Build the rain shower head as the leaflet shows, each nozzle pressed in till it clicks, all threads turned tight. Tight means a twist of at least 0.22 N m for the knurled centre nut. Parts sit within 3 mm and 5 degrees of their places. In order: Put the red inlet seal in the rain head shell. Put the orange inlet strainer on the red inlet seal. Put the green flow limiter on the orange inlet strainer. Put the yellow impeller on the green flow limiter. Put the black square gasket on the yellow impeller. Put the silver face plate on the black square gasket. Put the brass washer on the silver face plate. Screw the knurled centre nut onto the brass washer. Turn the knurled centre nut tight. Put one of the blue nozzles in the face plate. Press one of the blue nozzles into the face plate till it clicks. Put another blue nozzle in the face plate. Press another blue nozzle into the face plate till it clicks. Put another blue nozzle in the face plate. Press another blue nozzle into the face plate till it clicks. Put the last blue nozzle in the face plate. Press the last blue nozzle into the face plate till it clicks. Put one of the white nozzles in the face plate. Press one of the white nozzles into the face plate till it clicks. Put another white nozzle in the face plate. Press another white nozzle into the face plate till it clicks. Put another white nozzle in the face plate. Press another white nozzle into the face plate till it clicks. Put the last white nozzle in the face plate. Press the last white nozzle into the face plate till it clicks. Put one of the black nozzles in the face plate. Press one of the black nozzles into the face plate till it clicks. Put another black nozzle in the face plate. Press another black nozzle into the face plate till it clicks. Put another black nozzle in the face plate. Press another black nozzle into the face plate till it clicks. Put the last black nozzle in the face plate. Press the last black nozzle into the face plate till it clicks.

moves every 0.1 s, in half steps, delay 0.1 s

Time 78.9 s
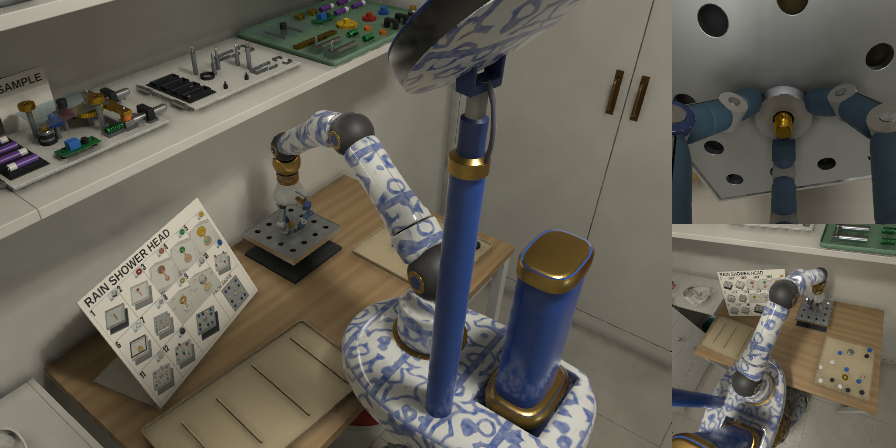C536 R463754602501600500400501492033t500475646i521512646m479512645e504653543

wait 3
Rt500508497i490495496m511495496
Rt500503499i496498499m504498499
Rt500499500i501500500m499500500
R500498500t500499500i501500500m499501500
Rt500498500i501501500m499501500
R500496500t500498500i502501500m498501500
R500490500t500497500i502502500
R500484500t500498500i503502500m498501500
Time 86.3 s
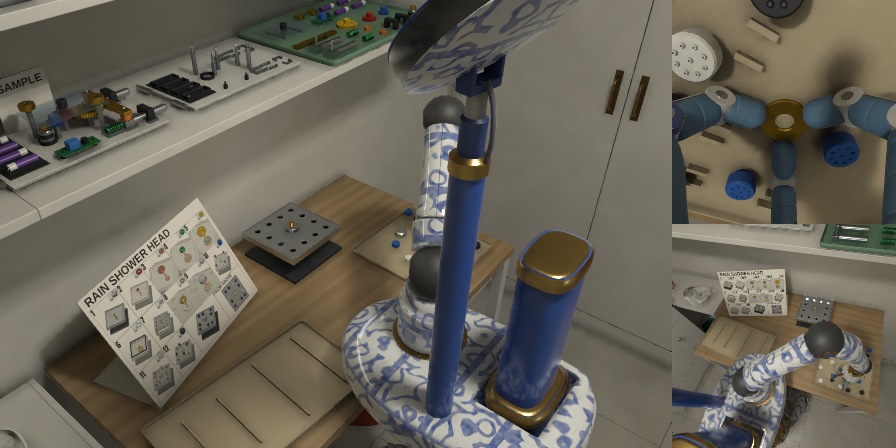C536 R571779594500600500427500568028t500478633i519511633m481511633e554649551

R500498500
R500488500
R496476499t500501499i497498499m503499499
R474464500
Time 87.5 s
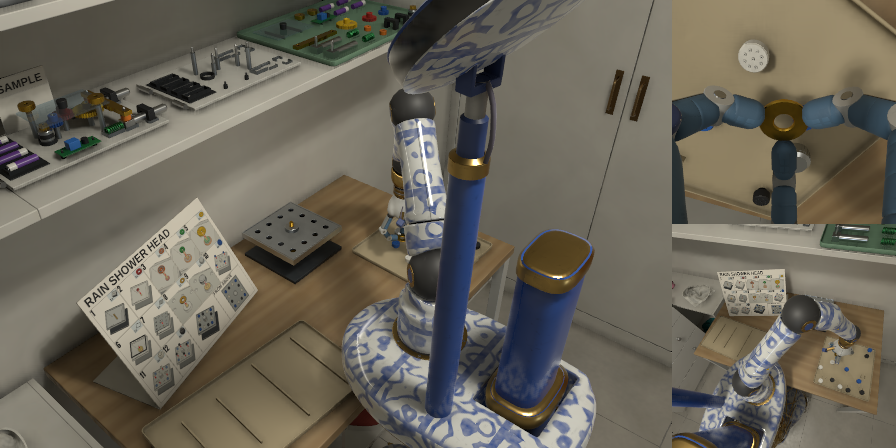C536 R538763597501600500425501566028t500477632i519511632m482511633e533640543

R400470508502496501500
R398470507
R399472506499498502500
R398472507
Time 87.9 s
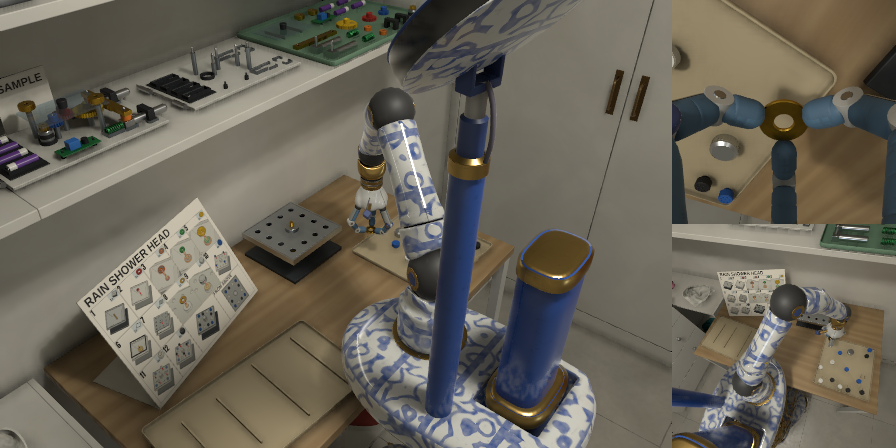C536 R516757598500600500424500565028t500477632i519511632m482511633e523639539

R401472507500498500500m502498498
R399472506500496500500
R398472507
R400472508
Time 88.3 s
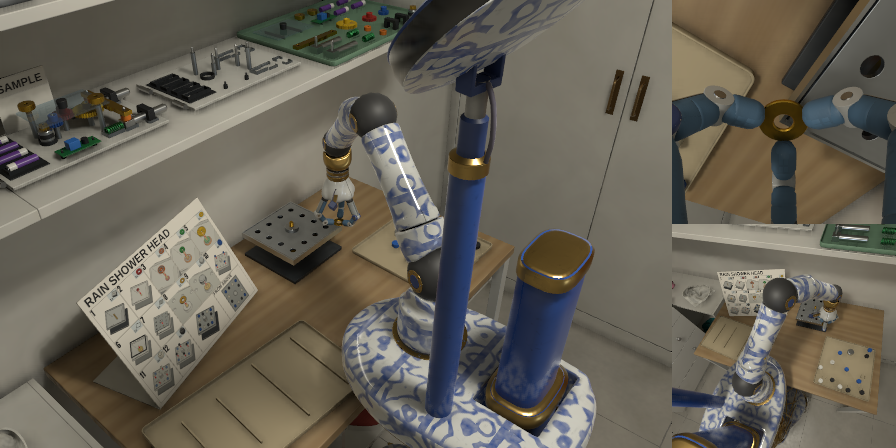C536 R494750600501600500422501563028t500477632i519511632m481510632e513641537

R401472507502498501500
R408474504502496501500
R421478504
R442484506
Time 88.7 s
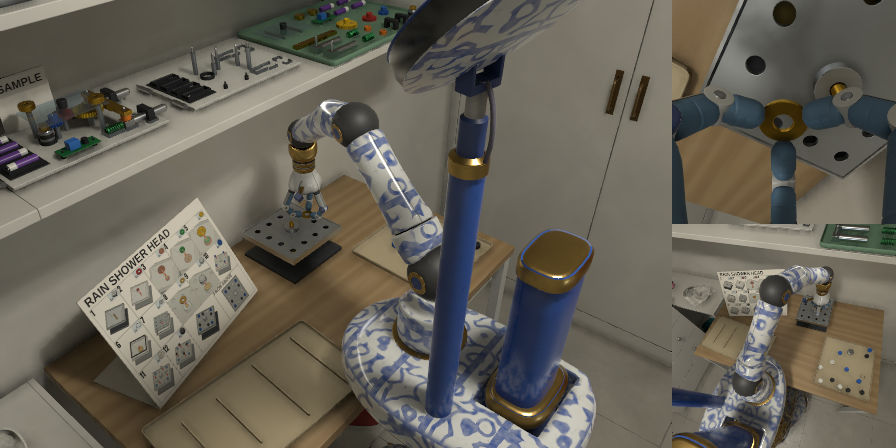C536 R472744601501600500421501562028t500477632i519511632m481510632e504645536

R465490503
R484496501
hold
hold
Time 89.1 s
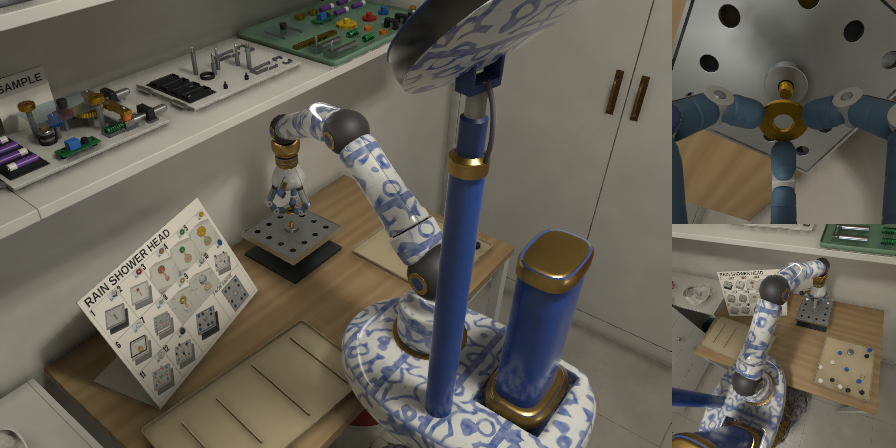C536 R464742602501600500421501562028t500477632i519511632m481510632e501649537

hold
R502508501
R500518503
R499528502
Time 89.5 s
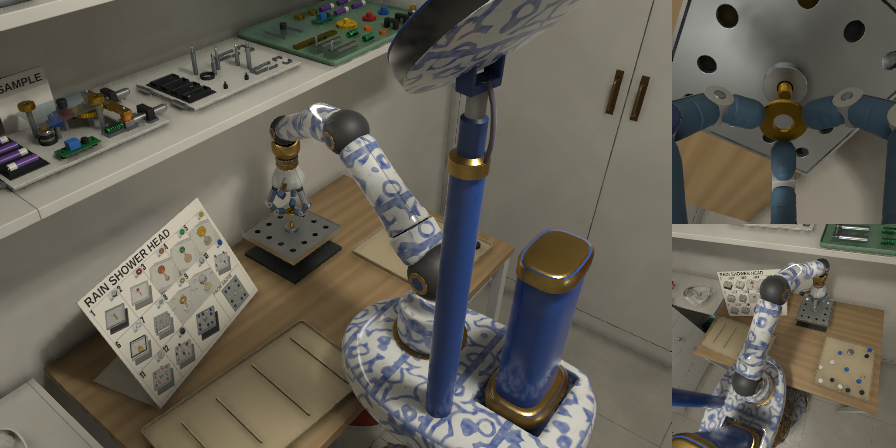C536 R464744602500600500421500562028t500477632i519511632m481510632e501649537

R500534500
R500532500
R500524500
R500520500
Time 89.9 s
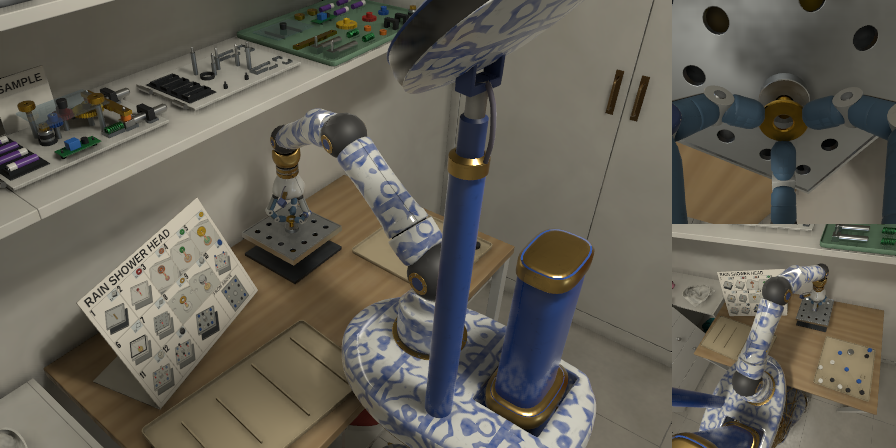C536 R463750602501600500421500562028t500477632i519511632m481510632e500652538

R500520500
R500518500
R500512500t500501499i498498499m502498499
R500506500500498500500t500501500i499499500m501499500
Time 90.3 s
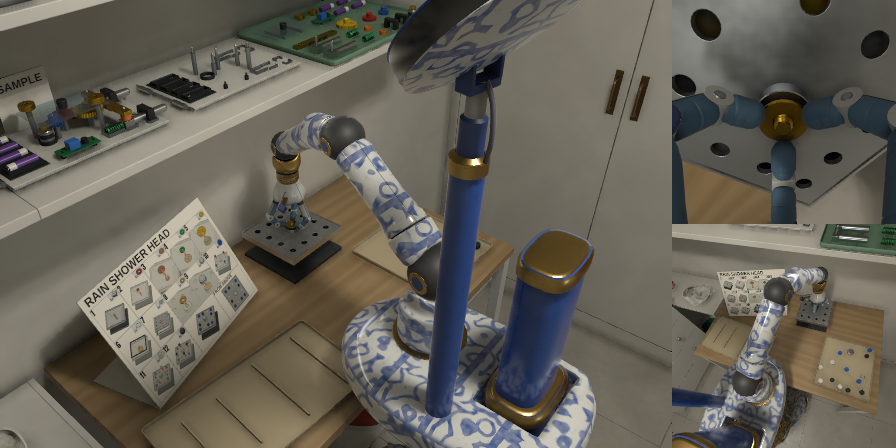C536 R463754602501600500421500562028t500477632i519511632m481510632e499654540

Rt500499500i501500500m499500500
Rt500499500i501501500m499501500
R501498498t500498500i502502500m498502500
Rt500495500i505503500m495504500
Rm495503500
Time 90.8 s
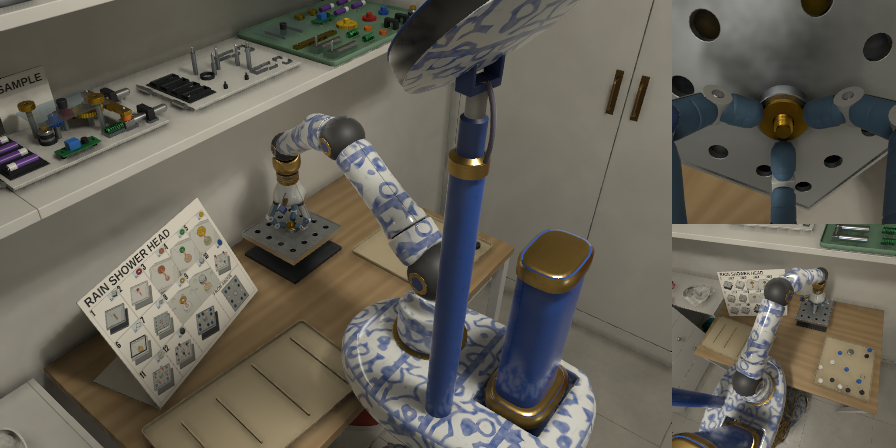C536 R463755602501600500421500561030t500476633i520512632m480511632e499654540

hold
hold
R500494500
R500488500
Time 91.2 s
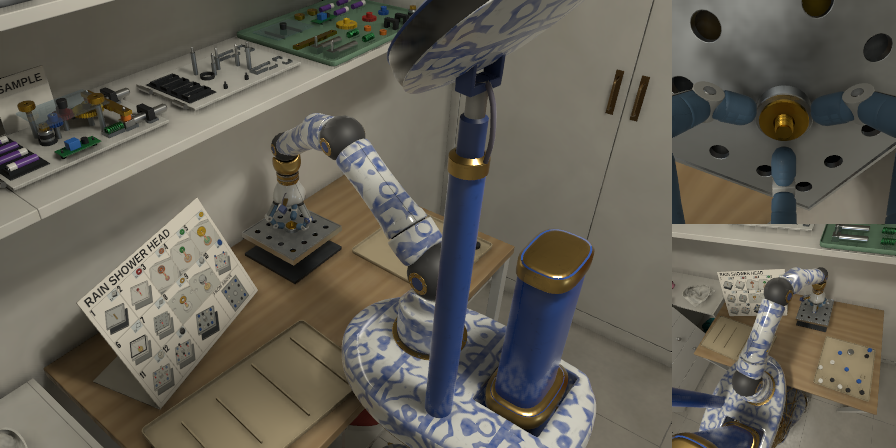C536 R463755602501600500421500561040t500472632i524514632m476514632e499654540

R500480500
R500472500
R500472500
R500480500
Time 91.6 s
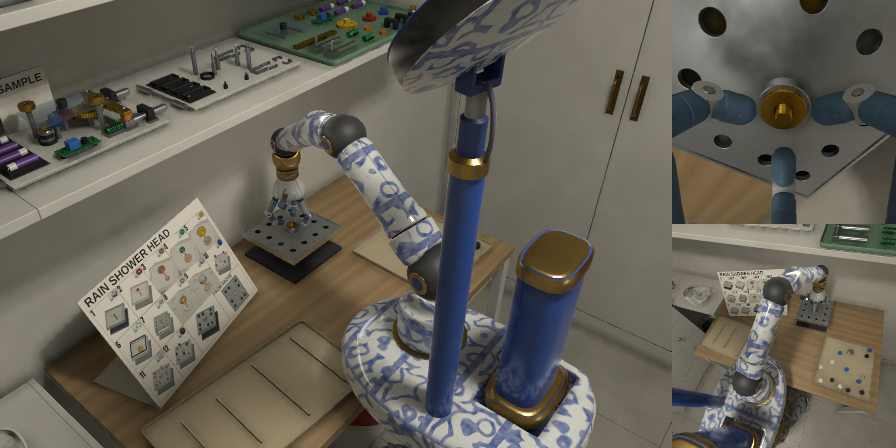C536 R463751602500600500421500561040t500472632i524514632m475514632e499652539

R502488501
hold
R500498500
hold
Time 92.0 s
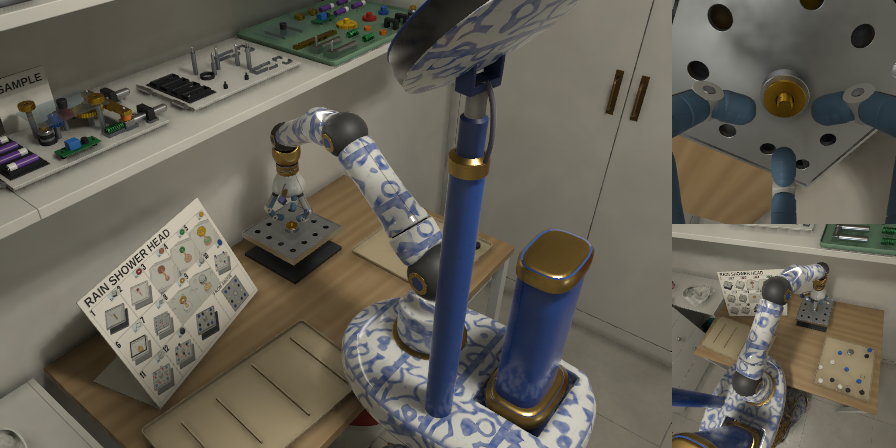C536 R463748602501600500421500561040t500472632i524514632m475514632e500651538

hold
Rt500497503i504502503m497502503
Rt500484512i515509512m485509512
Rt500468515i532518516m468518516
Rt500456510i536521511m464521511
Rt500466502i530517502m470517502
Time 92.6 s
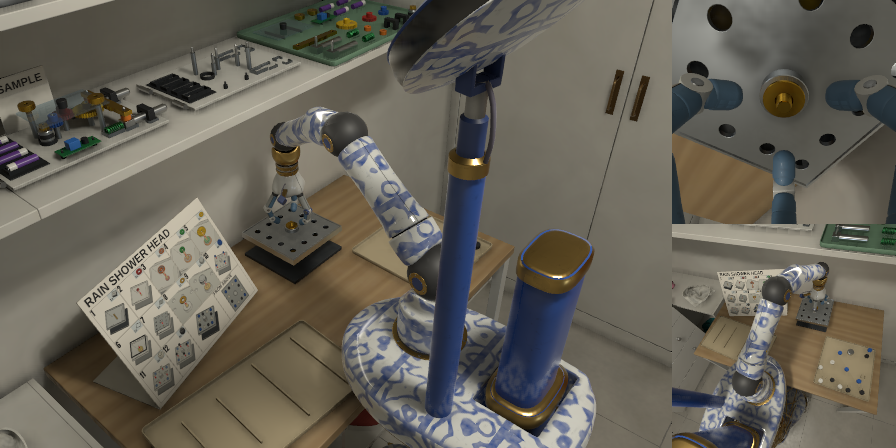C536 R463748602501600500421500561075t500455645i540523645m460523645e500651538

Rt500479498i518510498m482510498
Rm492505498
hold
hold
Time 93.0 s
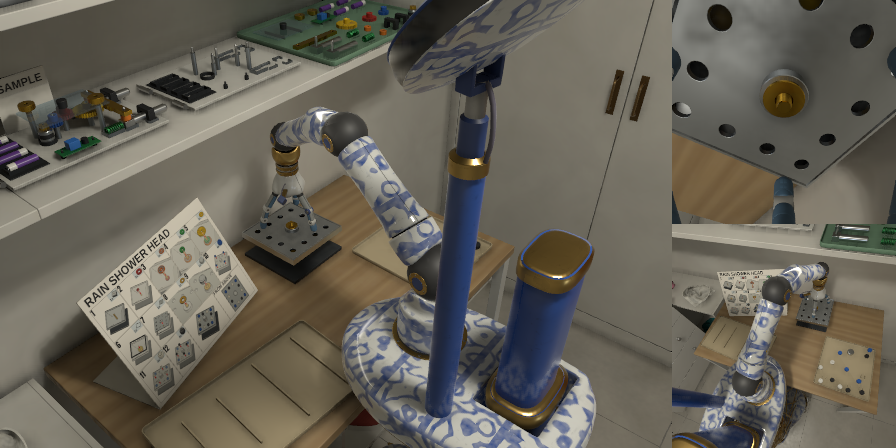C536 R463748602501600500421500561142t500419647i571541647m430540647e500651538

R507490501t500502500i499500500m501500500
R518480503t500512500i494497500m505497500
R535464507500498500500t500513500i490494500m510494500
R551452512t500510500i491495500m509494500
